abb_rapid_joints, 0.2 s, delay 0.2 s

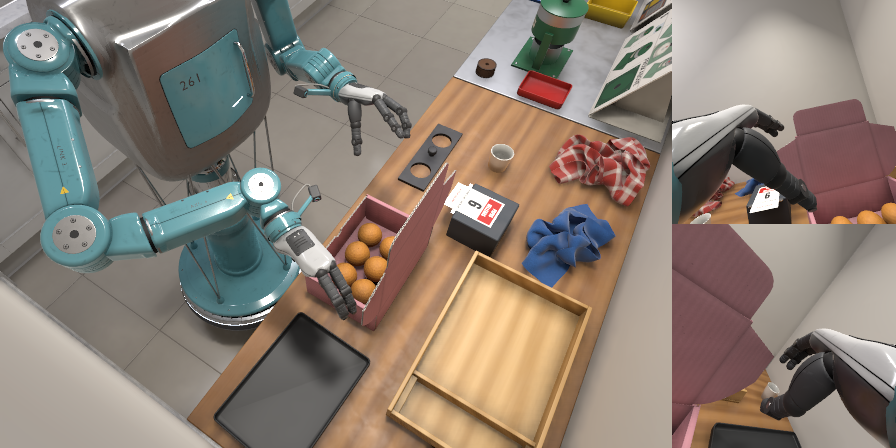R joints 66 35 -82 103 -8 -83 97, 612 -179 198, 59 -9 -80, 75 -31 58, 61, tips 15 9 124, 21 85 125, 4 84 125. L joints -3 15 -18 135 -14 -37 53, 470 126 236, 70 -45 -56, -70 -26 -67, 96, tips 15 12 123, 21 -106 124, 4 -106 125. Torso joints 362. Base. Camera 827 -439 909, -36 43 -82, 78 63 -1
T_ROB_R: MoveAbsJ [66.1,34.8,-81.5,103.4,-8.1,-82.8,97.5], vmax, fine, tool0;
T_ROB_R: g_MoveTo 60.6;
T_ROB_R: Set_thumb [14.9,8.7,124.2];
T_ROB_R: Set_index [21.2,84.6,125.4];
T_ROB_R: Set_middle [3.9,84.0,125.4];
T_ROB_L: MoveAbsJ [-3.2,15.2,-18.4,134.6,-14.3,-36.9,53.1], vmax, fine, tool0;
T_ROB_L: g_MoveTo 96.0;
T_ROB_L: Set_thumb [15.2,12.0,123.1];
T_ROB_L: Set_index [21.2,-105.7,124.2];
T_ROB_L: Set_middle [4.1,-106.2,125.3];
Set_torso [361.7];
Set_base [0.0,0.0,0.0];

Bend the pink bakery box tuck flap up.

T_ROB_R: MoveAbsJ [72.6,39.6,-82.7,93.5,-3.5,-56.2,88.7], vmax, fine, tool0;
T_ROB_R: g_MoveTo 60.7;
T_ROB_R: Set_thumb [15.0,8.3,124.2];
T_ROB_R: Set_index [21.2,84.3,125.0];
T_ROB_R: Set_middle [3.9,84.1,125.4];
T_ROB_L: MoveAbsJ [5.8,7.1,-27.0,122.5,-42.3,-28.5,60.2], vmax, fine, tool0;
T_ROB_L: Set_thumb [15.1,11.9,123.1];
T_ROB_L: Set_middle [4.1,-106.1,125.3];
Set_base [0.0,-0.1,0.0];
